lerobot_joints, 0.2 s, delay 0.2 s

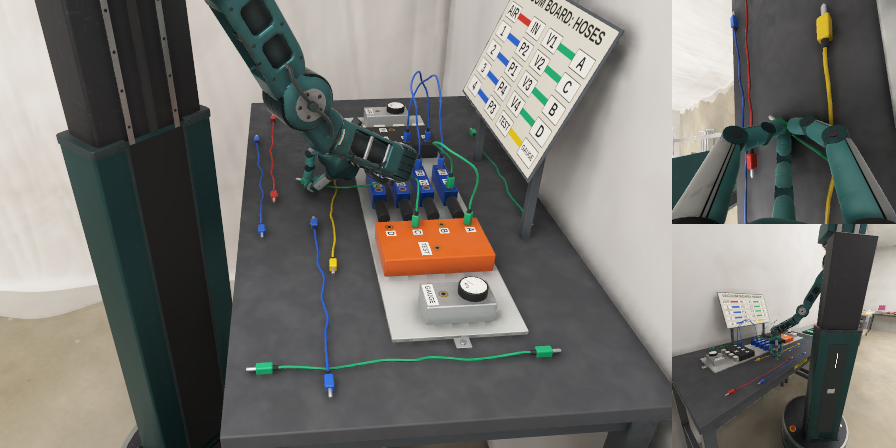R joints -71 20 38 76 -104 55, -22 330 18, -72 -1 -69, 69 0 -72, 8, tips 0 -10 152, 12 7 152, -12 7 153. Torso joints 791. Base. Camera 765 -517 647, -54 64 -54, 76 65 0
{"j1.pos": -71.1, "j2.pos": 19.8, "j3.pos": 37.9, "j4.pos": 76.1, "j5.pos": -104.0, "j6.pos": 55.5, "grip.pos": 6, "thumb_x.pos": 0.0, "thumb_y.pos": -9.9, "thumb_z.pos": 152.1, "index_x.pos": 12.0, "index_y.pos": 7.0, "index_z.pos": 152.4, "middle_x.pos": -11.6, "middle_y.pos": 6.7, "middle_z.pos": 152.6, "t1.pos": 791.3, "forward.pos": 0.0, "left.pos": 0.0, "turn_left.pos": 0.0}

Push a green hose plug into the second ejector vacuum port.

{"j1.pos": -71.3, "j2.pos": 20.2, "j3.pos": 36.5, "j4.pos": 75.8, "j5.pos": -103.6, "j6.pos": 54.7, "grip.pos": 9, "thumb_x.pos": 0.0, "thumb_y.pos": 11.0, "thumb_z.pos": 139.4, "index_x.pos": -15.2, "index_y.pos": -8.7, "index_z.pos": 131.8, "middle_x.pos": 15.6, "middle_y.pos": -9.0, "middle_z.pos": 131.2, "t1.pos": 791.0, "forward.pos": -0.1, "left.pos": 0.0, "turn_left.pos": 0.0}
